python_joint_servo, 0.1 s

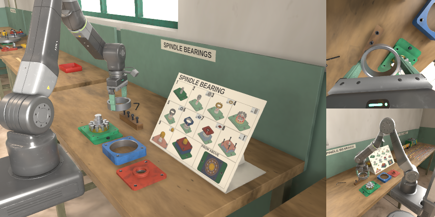R joints -36 37 94 0 49 88, 468 217 113, 0 0 -100, -79 -62 0, 103. Torso joints 536. Base. Camera -71 -929 576, 52 77 -37, 83 -56 -2
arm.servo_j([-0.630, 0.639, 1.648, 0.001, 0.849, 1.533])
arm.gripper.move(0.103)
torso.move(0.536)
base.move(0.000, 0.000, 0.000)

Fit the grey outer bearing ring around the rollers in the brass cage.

arm.servo_j([-0.695, 0.554, 1.770, 0.012, 0.814, 1.539])
arm.gripper.move(0.093)
